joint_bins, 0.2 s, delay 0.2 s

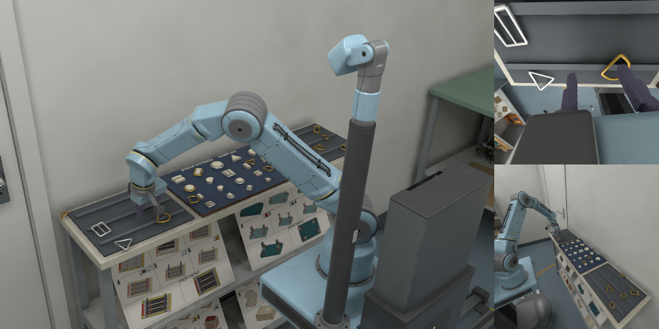R joints -51 42 -16 89 -4 49 10, 518 378 904, 16 3 -99, 19 -98 0, 54. Torso joints 478. Base. Camera -662 1002 1847, 65 -56 -51, -64 -77 3

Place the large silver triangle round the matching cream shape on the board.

123 138 131 111 127 143 131 192 128 128 128 128
